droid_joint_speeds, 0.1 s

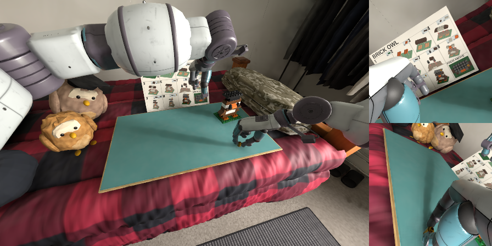R joints -27 91 52 127 104 -40 -29, 562 -314 48, 6 10 -99, 53 84 12, 0, tips 22 44 153, 24 75 154, 9 54 88. L joints 135 13 -88 99 61 -98 96, 749 -154 209, 2 0 -100, -98 -22 -2, 38, tips 22 -18 143, 22 -98 145, 9 -54 93. Torso joints 271. Camera 262 -12 481, 73 -12 -68, -16 -99 0

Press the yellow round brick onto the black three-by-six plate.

[0.00, 0.00, 0.00, 0.01, -0.01, 0.00, 0.02, 1.00, 0.000, 0.000, 0.000, 0.000, 0.000, 0.000, 0.000, 0.002, -0.011, -0.01, 0.06, 0.00, 0.06, -0.01, 0.00, 0.00, 0.68, 0.000, 0.000, 0.000, 0.000, 0.000, 0.000, 0.000, 0.000, 0.000, 0.001]
